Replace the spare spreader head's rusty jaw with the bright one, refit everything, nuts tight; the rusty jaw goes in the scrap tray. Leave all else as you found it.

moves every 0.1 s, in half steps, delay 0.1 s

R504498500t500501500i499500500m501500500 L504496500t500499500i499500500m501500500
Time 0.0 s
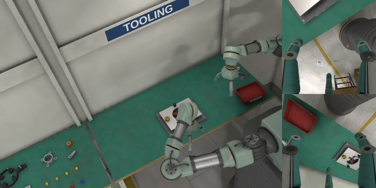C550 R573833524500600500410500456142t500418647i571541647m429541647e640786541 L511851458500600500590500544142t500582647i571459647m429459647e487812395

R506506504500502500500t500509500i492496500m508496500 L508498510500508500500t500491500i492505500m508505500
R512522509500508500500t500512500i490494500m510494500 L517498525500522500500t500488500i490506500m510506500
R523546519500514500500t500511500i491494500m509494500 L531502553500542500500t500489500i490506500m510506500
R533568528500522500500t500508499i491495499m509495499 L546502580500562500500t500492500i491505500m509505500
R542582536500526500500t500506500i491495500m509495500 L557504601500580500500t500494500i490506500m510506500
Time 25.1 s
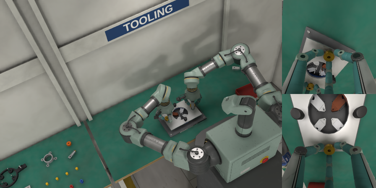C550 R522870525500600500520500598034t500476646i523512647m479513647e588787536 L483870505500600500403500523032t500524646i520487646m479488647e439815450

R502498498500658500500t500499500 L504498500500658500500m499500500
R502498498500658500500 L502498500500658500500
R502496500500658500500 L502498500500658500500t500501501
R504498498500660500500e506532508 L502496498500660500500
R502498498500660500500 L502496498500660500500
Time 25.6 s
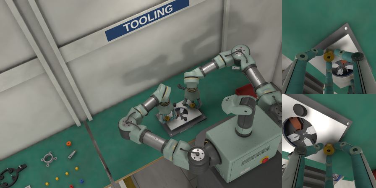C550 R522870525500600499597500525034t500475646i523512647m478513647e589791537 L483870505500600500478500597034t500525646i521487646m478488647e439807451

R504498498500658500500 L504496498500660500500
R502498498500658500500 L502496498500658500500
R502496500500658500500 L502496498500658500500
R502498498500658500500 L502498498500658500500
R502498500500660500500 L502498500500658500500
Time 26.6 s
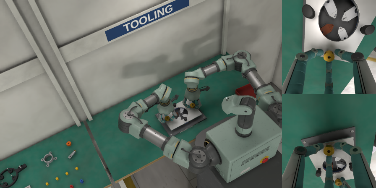C550 R522870524499600500459500409035t500475646i523512647m478513647e591804539 L483870505500600500590500457034t500526647i521487646m478488647e441794451

R502498498500658500500t500504500i494498499m505497499 L502498498500660500500t500494500i497503500m504502500
R502498498500658500500 L502498498500660500500
R502498498500648500500t500504501m505497500 L502498498500646500500t500494500i497503500m504502500
R502498498500604500500t500504500i499500500m500499500 L502496500500604500500i496502500m504503500
R504498500500556500500t500505500i501500500 L502496500t500496498i497502498m504502498
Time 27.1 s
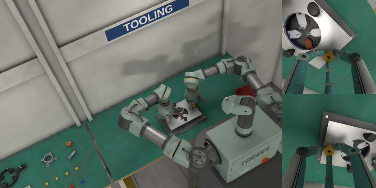C550 R522870524500600500400500493027t500478647i518510647m481512647e591811539 L483870505500600500504500400027t500521647i519489647m481489647e442789452

R504498500500520500500t500503499i496498499m504496498 Lt500493496i492505496m509504495
Rt500506497i490495496m510493495 Lt500489495i488508494m514506493
Rt500506497i488494495m512492495 Lt500489495
Ri489495495m511493495
hold
Ri489496495 Li489507494
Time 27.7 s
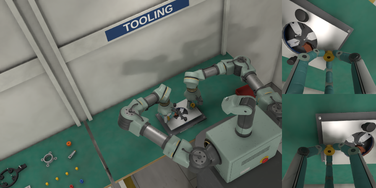C550 R522870524500600500400500509025t500481646i518510646m482512647e591813539 L483870505500600500488500401024t500520646i517490646m482491646e443788452

L502494500
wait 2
R502496498500450500500 L504494500500452500500t500493497i493505496m508503496
R502496500500400500500 L504494500500402500500
R502496500500360500500 L504494500500360500500
R504496500500346500500i491495496m512497495 L504494500500346500500t500492497i491505496m509505496
R504496500500342500500 L502494500500344500500t500491496i490505495m511506495
